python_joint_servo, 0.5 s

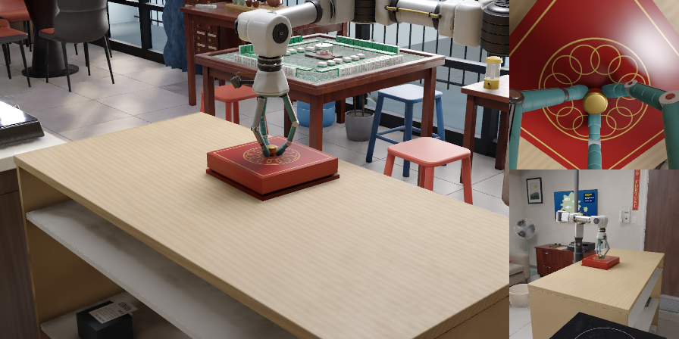R joints 84 123 -88 88 -86 86 -12, 154 -726 62, -1 0 -100, -92 40 1, 17, tips 0 -14 198, 13 8 198, -14 8 198. Torso joints 368. Base. Camera 1822 -317 652, -91 -25 -35, -26 97 -1
arm.servo_j([1.462, 2.149, -1.530, 1.537, -1.507, 1.501, -0.201])
arm.gripper.move(0.017)
arm.move_thumb(0.000, -0.014, 0.198)
arm.move_index(0.013, 0.008, 0.198)
arm.move_middle(-0.014, 0.008, 0.198)
torso.move(0.368)
base.move(0.000, 0.000, 0.000)

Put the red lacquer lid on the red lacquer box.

arm.servo_j([1.488, 2.146, -1.555, 1.536, -1.520, 1.497, -0.200])
arm.gripper.move(0.026)
arm.move_thumb(0.000, 0.006, 0.190)
arm.move_index(-0.013, -0.007, 0.185)
arm.move_middle(0.011, -0.008, 0.185)
